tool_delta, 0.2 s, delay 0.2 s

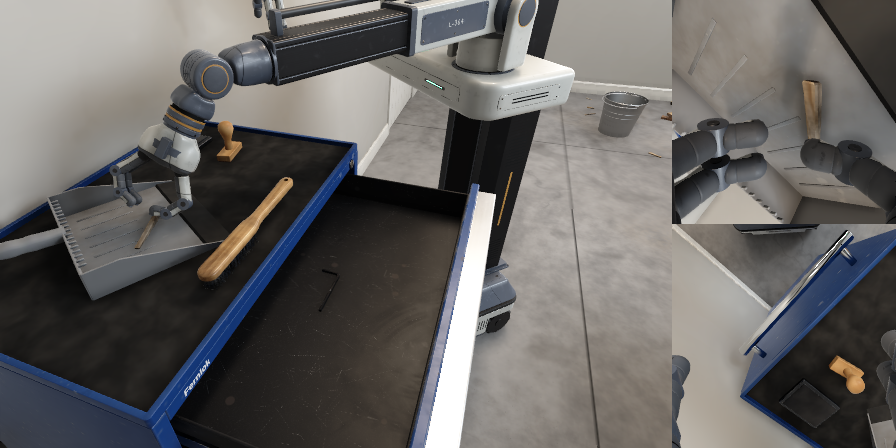R -153 183 1011, 0 100 0, 41 0 -91, 126, tips 0 -75 146, 12 74 147, -12 74 147. L -326 392 578, -50 78 -37, 86 47 -19, 19, tips 0 19 129, 12 -18 131, -12 -18 130. Camera 534, -1 59 80, 100 2 0

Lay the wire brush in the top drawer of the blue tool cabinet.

R500500500 L493530470490509506519t500510502i500491500m500491501
